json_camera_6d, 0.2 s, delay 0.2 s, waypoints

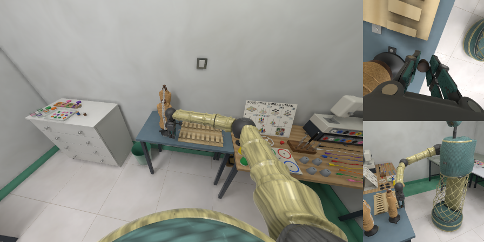R -78 121 1031, 0 76 65, -17 64 -75, 25. Base. Head -10 40. Camera 823, 0 -77 -64
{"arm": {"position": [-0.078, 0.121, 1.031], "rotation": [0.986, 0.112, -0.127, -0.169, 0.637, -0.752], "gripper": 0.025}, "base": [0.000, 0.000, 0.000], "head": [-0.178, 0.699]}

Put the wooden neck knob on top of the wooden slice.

{"arm": {"position": [-0.080, 0.035, 0.964], "rotation": [0.997, -0.042, 0.060, 0.072, 0.644, -0.762], "gripper": 0.000}, "base": [0.000, 0.000, 0.000], "head": [-0.178, 0.699]}
